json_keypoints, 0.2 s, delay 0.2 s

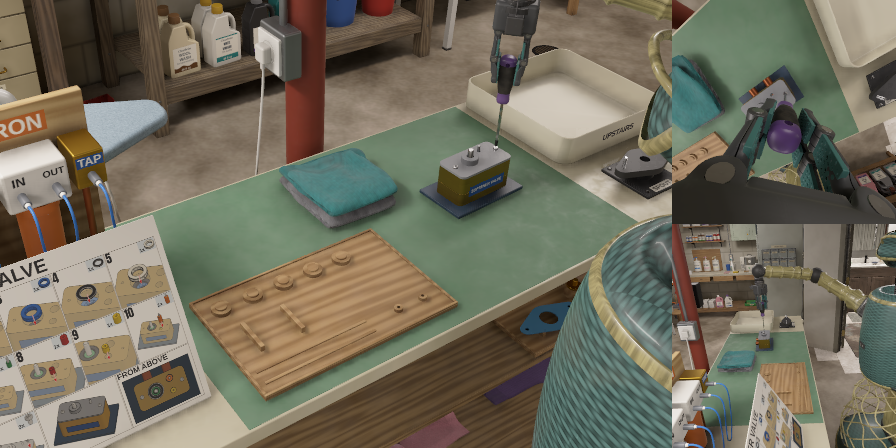R 726 -440 266, -2 3 -100, -79 -61 0, 31. Base. Camera -243 816 1043, 61 -52 -60, -63 -77 3
{"arm": {"points": [728.5, -443.3, 386.3, 746.5, -424.6, 266.4, 706.2, -455.5, 266.3]}, "base": [0.0, 0.0, 0.000]}

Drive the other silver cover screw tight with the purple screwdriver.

{"arm": {"points": [731.7, -441.7, 387.7, 728.1, -420.1, 267.9, 725.6, -461.9, 267.7]}}
